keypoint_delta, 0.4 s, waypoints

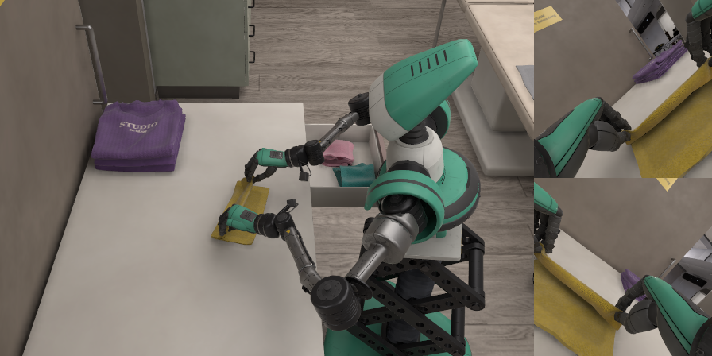R -40 1275 1419, -55 83 4, -83 -55 5, 1, tips 15 37 124, 21 51 126, 9 54 127, -13 47 121, -28 49 110. L -104 1285 1217, -48 84 25, 75 54 -39, 0, tips 14 -41 125, 22 -54 127, 2 -51 126, -12 -47 121, -27 -49 110. Base. Camera 2139, 1 67 74, 100 -1 0

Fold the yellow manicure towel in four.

R500516502496498500504503500t506541477i497477487m495485492r500500500l500500500 L511511499498499500498499500t507458475i497528487m503513493r500500500l500500500 B500500500
